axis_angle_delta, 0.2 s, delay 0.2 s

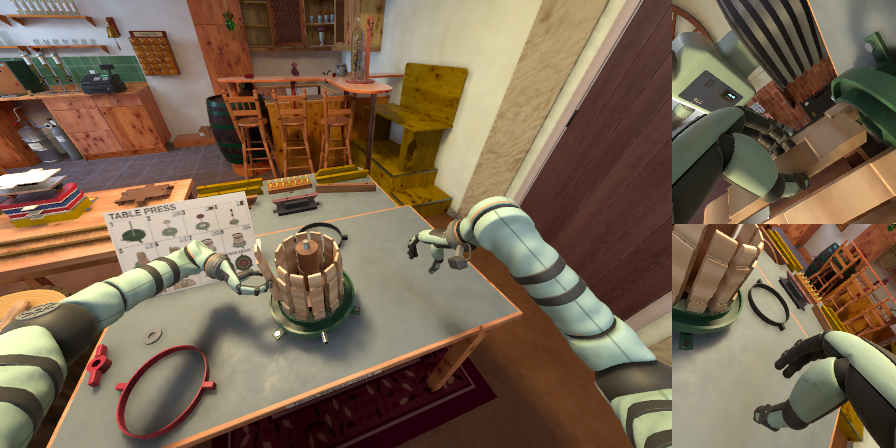R 501 -218 221, 0 0 -100, 86 50 0, 43, tips 13 11 105, 20 67 106, 6 67 106. L 500 170 157, 27 -94 -19, 95 30 -10, 25, tips 13 -20 104, 20 -57 105, 5 -57 105. Base. Head 0 32. Camera 135 -11 629, 78 0 -62, 0 -100 -1

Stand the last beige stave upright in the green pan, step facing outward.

right position: 0.0 0.0 0.0; gripper: 4.3; thumb: 0.0 0.0 0.0; index: 0.0 0.0 0.0; middle: 0.0 0.0 0.0
left position: 0.2 -0.5 -0.2; rotation: 0.64 -0.76 0.14 0.3; gripper: 1.0; thumb: 0.2 -2.1 -0.7; index: -0.1 0.9 -0.2; middle: -0.1 1.0 -0.3
base: 0.0 0.0 0.0
head: -0.2 0.0
